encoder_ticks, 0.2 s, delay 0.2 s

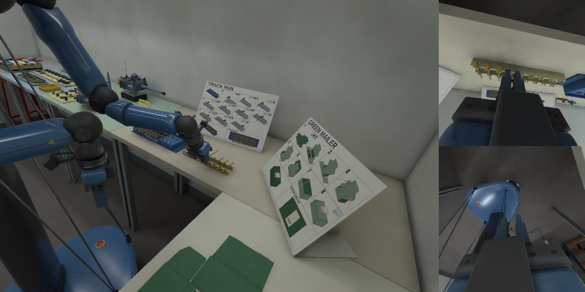R joints 2 -42 143 0 -101 -2, 183 -219 88, 0 0 -100, 0 -100 0, 18. L joints -42 26 64 -31 -81 -106, 565 -69 53, 47 26 -85, -50 87 -1, 8. Torso joints 719. Base. Camera 248 -754 547, 42 76 -49, 90 -44 9
2067,1568,3672,2047,903,2029,18,1570,2349,2778,1697,1130,846,8,719,0,0,2048

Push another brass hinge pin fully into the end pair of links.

2066,1568,3673,2047,904,2031,18,1568,2208,3026,1701,1035,793,0,719,0,0,2048
